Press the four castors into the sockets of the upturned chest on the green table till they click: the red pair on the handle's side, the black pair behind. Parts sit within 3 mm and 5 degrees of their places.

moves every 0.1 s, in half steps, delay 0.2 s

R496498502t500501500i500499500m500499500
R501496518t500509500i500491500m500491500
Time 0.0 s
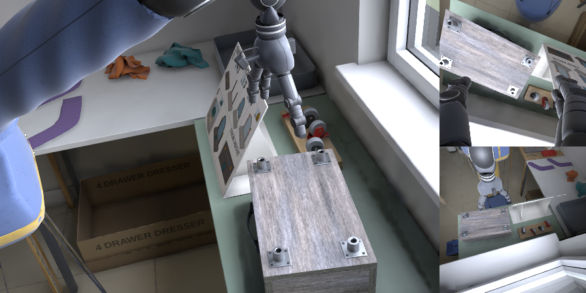C534 R515639479501600500460500592152t500408677i515590678m485590678e484527378

R505496544t500512500i500488500m500488500
R510496574500502500500t500511499i500489499m500489499
R513498596t500508499i500490499m500490499e521496591
R515498606500502498500t500507500i500489500m500489500e519496601
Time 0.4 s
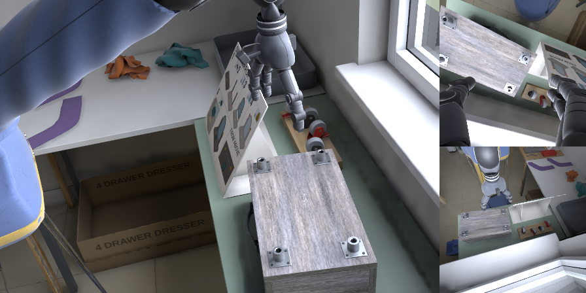C534 R516639486500600500460500592139t500418677i515580679m485580679e485527383

R515498608500502498500t500506500i500488500m500488500e519502603
R517500608t500506500i500488500m500488500e517508604
R517502606502504500500t500507500i500488500m500488500e513512602
R515508606t500508500i500488500m500488500e511516602
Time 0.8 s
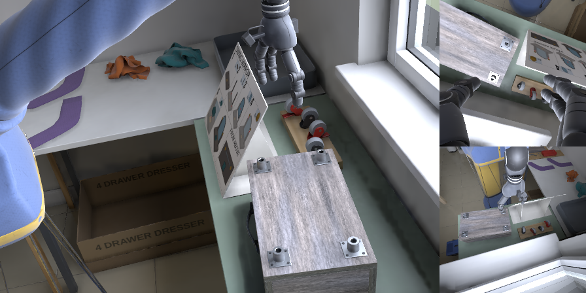C534 R521639508500600499462501592117t500427677i515566678m485566678e489526405

R515510606502502498500t500508500i500488500m500488500e507518602
R517516606502504498500t500509500i500488500m500488500
R517520606t500509500i500488500m500488500
R515526604500502498500t500510500i500488500m500488500
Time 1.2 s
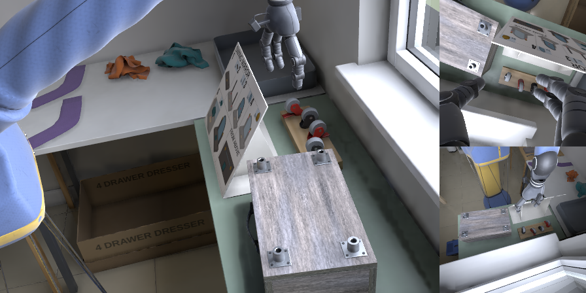C534 R525642531500600500464500593093t500436677i515552678m485552678e491528428

R515532600500504498500t500510500i500488500m500488500
R515538598t500510500i500489500m500489500e491542606
R515546594502502498500t500512500i500495500m500495500e489548602
R513554590502504498500t500512500i500496500m500496500e489556596
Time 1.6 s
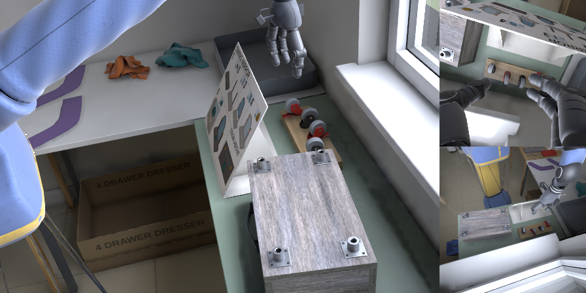C534 R530648554499600499467501594067t500448677i515538678m485538678e491535452

R513562584t500512500
R512572578502502498500t500503499i500496499m500496499
R510578570502502496500t500512497i500488498m500488498
R510584560502502496500t500504500i500498500m500498500
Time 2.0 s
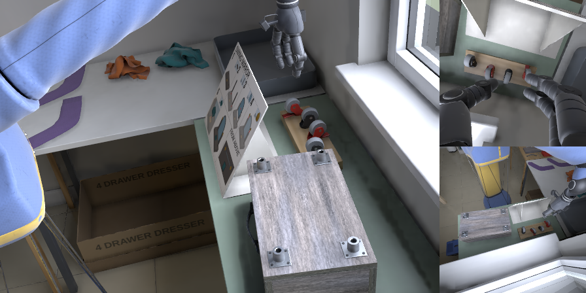C534 R533661573499600499468500595048t500462677i515533678m485533678e488546474

R508588550502502498500t500513497i500492498m500492498
R505582538502502498500t500498501i500506501m500506501
R503568526t500497501
R500540514e491536526
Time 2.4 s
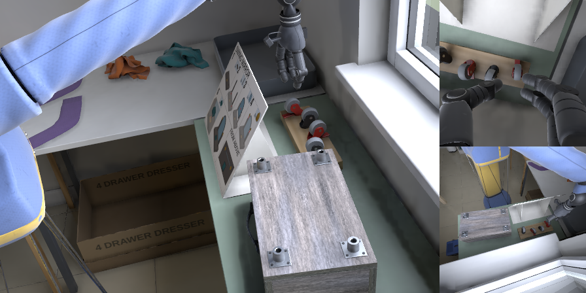C534 R536680586499600500470500595031t500472675i515525677m485525677e485562490

R498514504500502498500
hold
hold
hold
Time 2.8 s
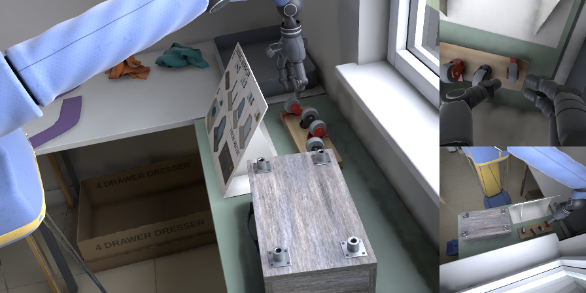C534 R536688589499600500471500596042t500467676i515532678m485532678e484569496

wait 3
R496496500
hold
hold
R498500498
R496516498500498500500
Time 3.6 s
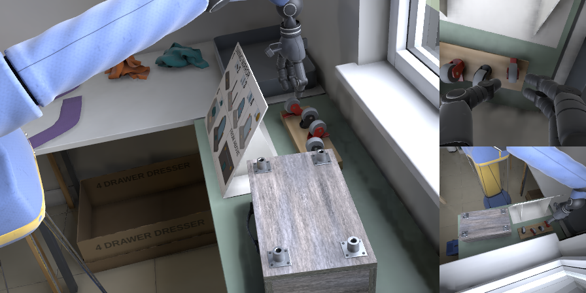C534 R536687588500600500471500596042t500467676i515532678m485532678e484569495

R494534498
R494542498500498498500
R496538498t500503500i500497500m500497500
R496534500t500507499i500495499m500495499
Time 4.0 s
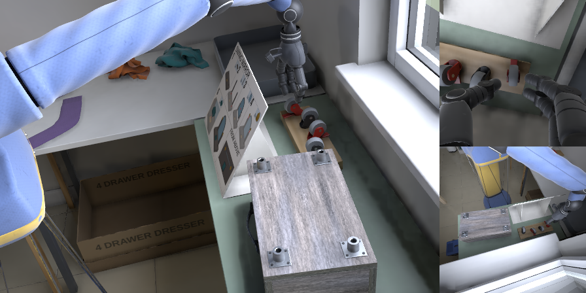C534 R536693588500600500470500595042t500467676i515532678m485532678e484572495

R496528500t500502500i500497500m500497500
R496524500t500508498i500494499m500494499
R496520500t500499501i500500501m500500501
R496510500
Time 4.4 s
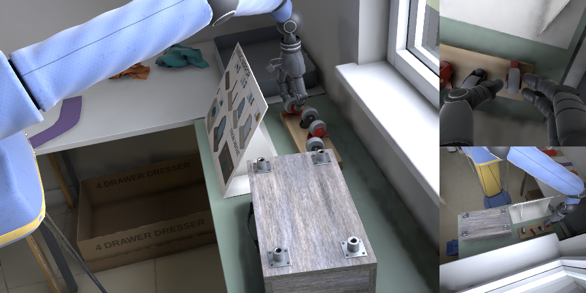C534 R536700588500600500470500595035t500471676i515528678m485528678e485577496

hold
hold
R498498500t500504500i500495500m500495500
Rt500505500
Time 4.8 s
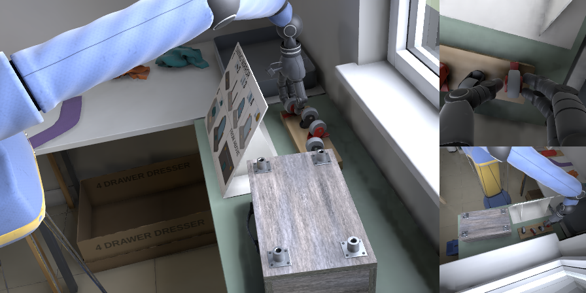C534 R536702588500600500470500595035t500471677i515528678m485528678e485579496

Rt500505500i500494500m500494500
Rt500505500i500498500m500499500
Rt500511496i500491497m500491497
Rt500522490i500482493m500482493
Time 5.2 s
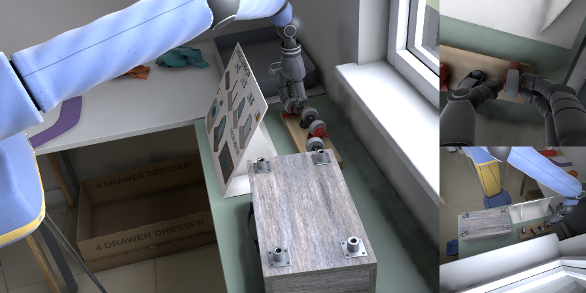C534 R536703588500600500470500595027t500474677i515524679m485524679e485579496

Rt500531485i500475489m500474489
Rt500529486
Rt500529486i500475490m500474490
hold
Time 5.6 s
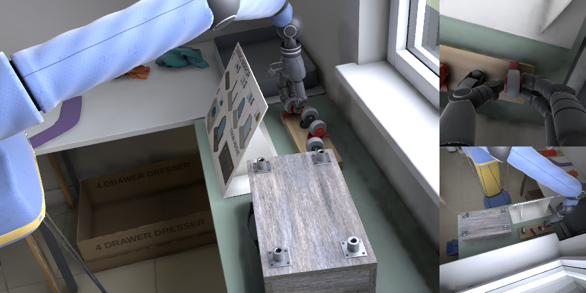C534 R536703588500600500470500595023t500477676i515523678m485523678e485579496

hold
hold
hold
R496494498
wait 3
R496482500
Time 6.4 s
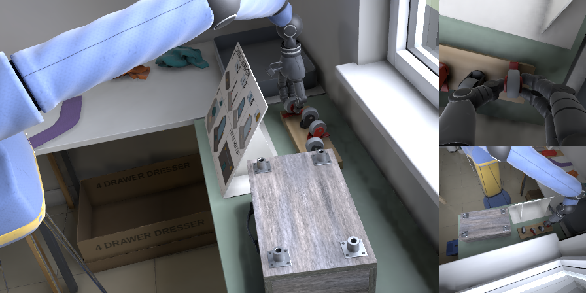C534 R536702588500600500470500595023t500477676i515523678m485523678e485579496

R496464500
R498446500
R498434498e492468504
R496416496500498502500e490448500
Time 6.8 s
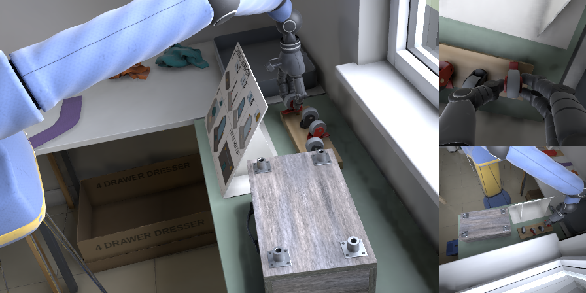C534 R536698588501600500470500595023t500477676i515523678m485523678e485576495

R494402492500494502500e490440496
R492394484500490500500
R489392478498488500500
R485394470498488502500
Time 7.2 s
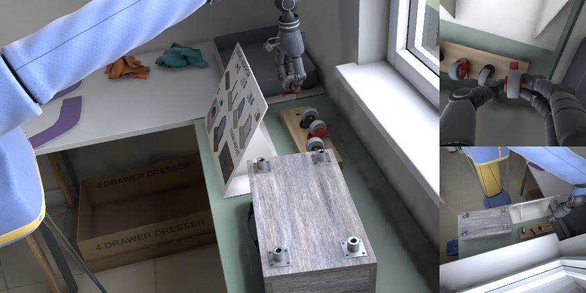C534 R535679587500600501467500594023t500477676i515523678m485523678e485564492

R481398465498486502500
R481404455498486502500
R476410447498484502500e495432454
R472414437498484502500e496430444
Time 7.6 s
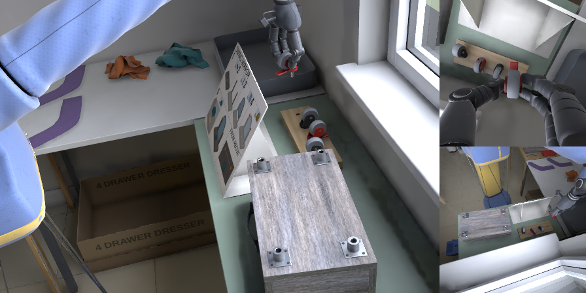C534 R532657580500600500457500590023t500477676i515523678m485523678e485547483

R468420429498484502500e498436436
R466432423498484502500
R464444419498482502500
R461454413496482504500
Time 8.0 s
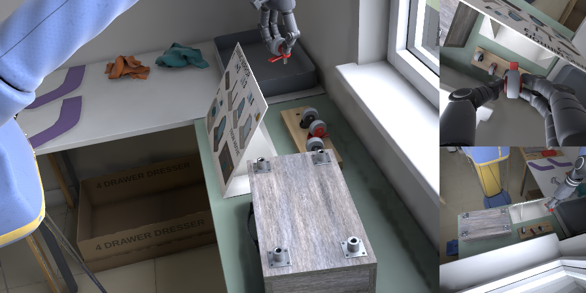C534 R526640565500600500447500585023t500477676i515523678m485523678e484531468

R459462407496482504500
R459474407498484502500e501468412
R457484403498484502500e501472410
R455494401496482502500e503484412
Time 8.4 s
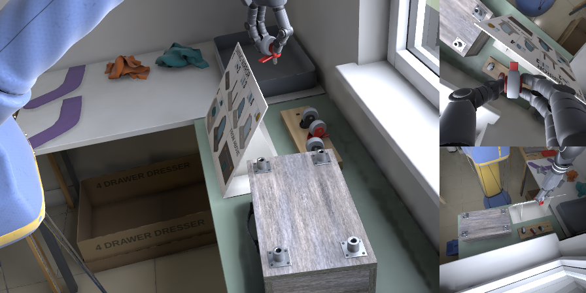C534 R518631546500600499436501577023t500477676i515523678m485523678e484520447

R457504401496482502500e503494412
R459518405498484504500e505502416
R459528407498486504500e505508418
R459540409498486502500e510516422
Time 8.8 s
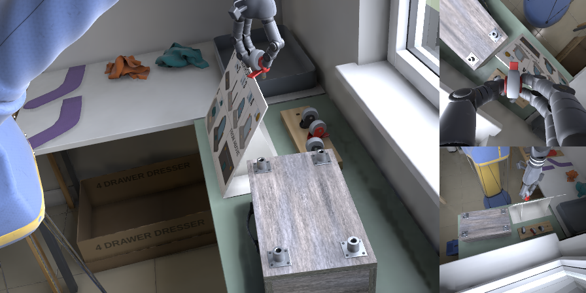C534 R508631525500600498427501568023t500477676i515523678m485523678e484515426

R461550417498486502500e512524432
R466560427498488502500e514532444
R470570437498488500500e517538453
R477562455498490500500e517536469
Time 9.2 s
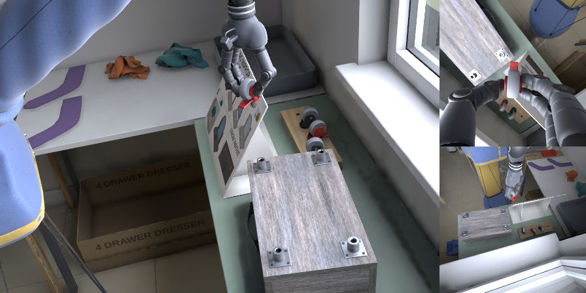C534 R500641506499600497420501560023t500477676i515523678m485523678e485517408

R483546473e513528482
R490526486
hold
R498496500500498500500
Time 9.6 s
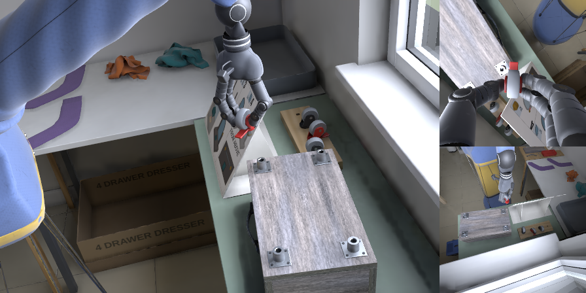C534 R496653497499600496417501555023t500477676i515523678m485523678e488524401

hold
hold
hold
hold
R496498504
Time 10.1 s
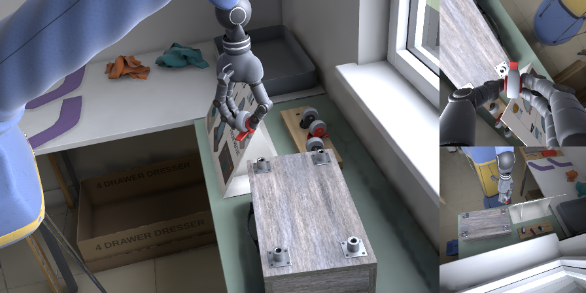C534 R496654496499600496416501555023t500477676i515523678m485523678e488524400

hold
hold
hold
R509504482
R523512465
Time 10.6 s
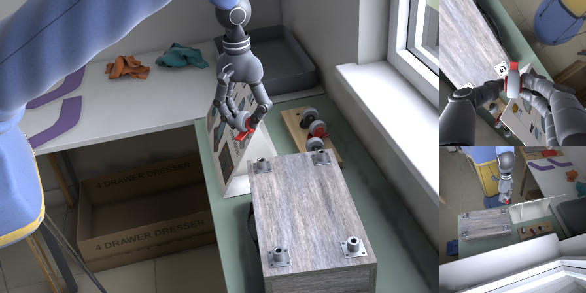C534 R496654497499600496416501554023t500477676i515523678m485523678e488525401

R525524463
R519532471e508520484
R510532484
R500524496
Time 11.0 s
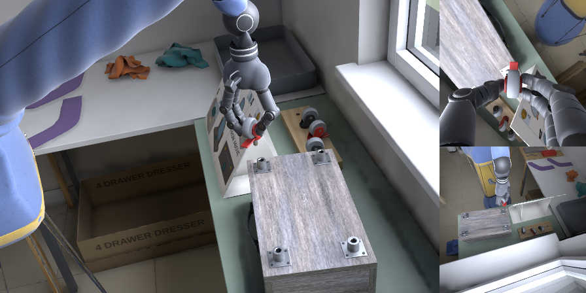C534 R500657491499600496416501555023t500477676i515523678m485523678e489528396

R496518500e512526500
R496516500e514532496
R498514500e516536494
R498512500t500528487m500474489e514534494
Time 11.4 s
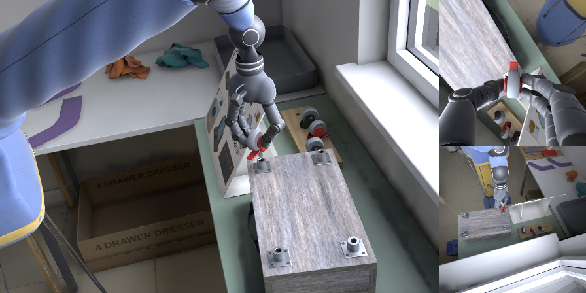C534 R502664489499600496416501554023t500477676i515523678m485523678e491531395

Re510526494
R496500502
hold
hold
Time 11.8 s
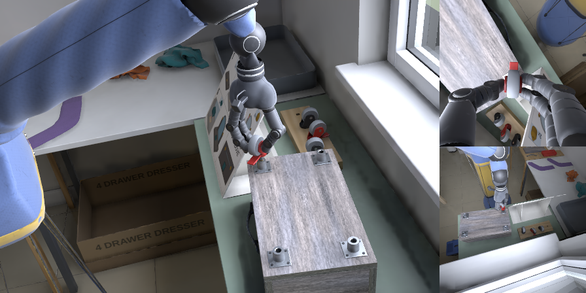C534 R502667489499600496416501555023t500477676i515523678m485523678e493537394

R496506500
R498516500
R498520500
R498518500
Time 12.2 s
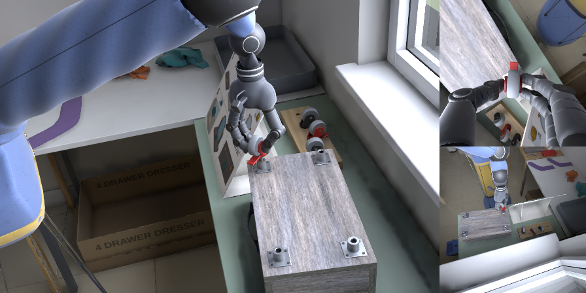C534 R502667489499600496416501554023t500477676i515523678m485523678e493538394

R496516500
R496520500
Rt500529486m500475490
hold
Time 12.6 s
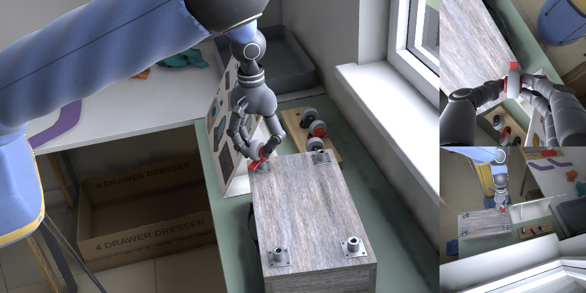C534 R502671489499600496416501554023t500477676i515523678m485523678e495540394

R496508498
R496498498e498496502
R496492500
R496486500
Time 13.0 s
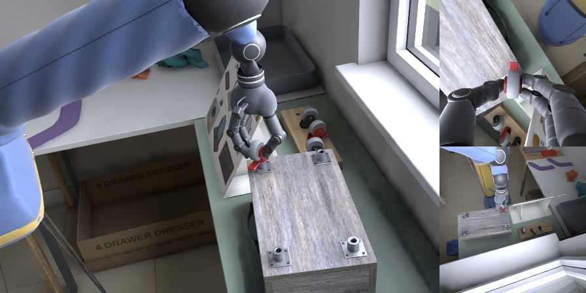C534 R502671489499600496416501554023t500477675i515522677m485523677e495540394

hold
hold
hold
R498492500t500515495i500487496m500487496
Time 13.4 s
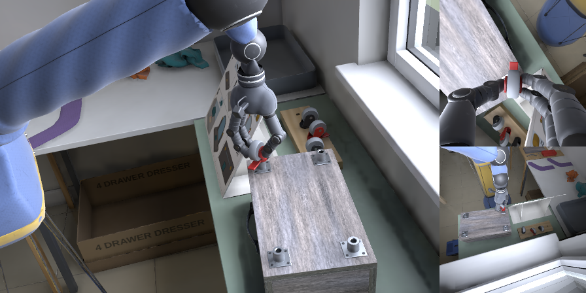C534 R502671489499600496416501554023t500477675i515523678m485523678e494539394

R498496500t500500499i500499500m500499500
Rt500499500i500501500m500501500
R498498500t500498500i500503500m500503500
Rt500497500i500503500m500503500
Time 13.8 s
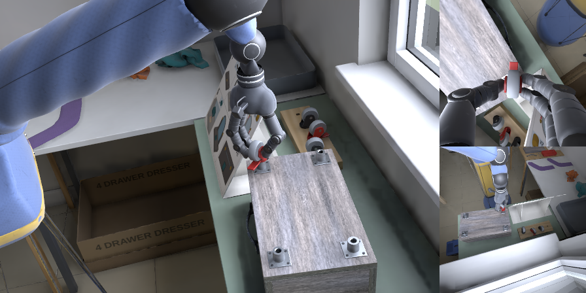C534 R502671489499600496416501554026t500475676i515524678m485524678e494539394

R498498502t500493500i500507500m500507500
hold
Rt500495501
R498492502m500501500
R498468500
